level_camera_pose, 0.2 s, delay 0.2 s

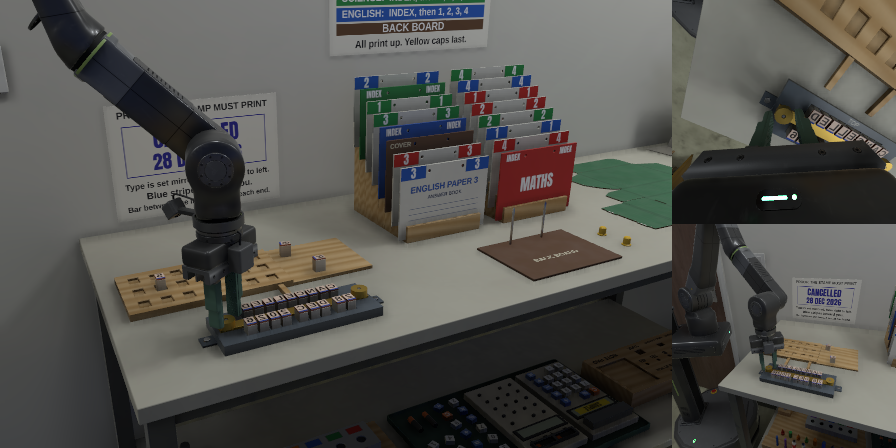R -161 452 815, 0 100 0, 47 0 88, 31. Base. Camera 1343, 0 36 93, 100 0 0
R460613454500600500547500588031 B500500500

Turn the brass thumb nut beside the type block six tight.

R460614454500600500537500593000
